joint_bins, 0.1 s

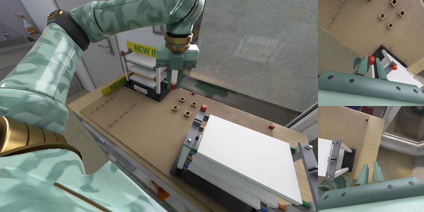R joints 70 74 -31 128 -143 134 150, 402 -352 351, 42 0 -91, 43 -88 19, 15. L joints 114 45 -87 110 151 -125 140, 422 193 333, 1 0 -100, 50 -87 1, 20. Torso joints 373. Base. Head 34 45. Camera 121 46 562, 58 40 -71, 57 -82 0

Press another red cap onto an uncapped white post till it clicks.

128 128 128 128 128 128 128 36 129 122 131 137 130 132 127 1 128 128 128 128 128 128
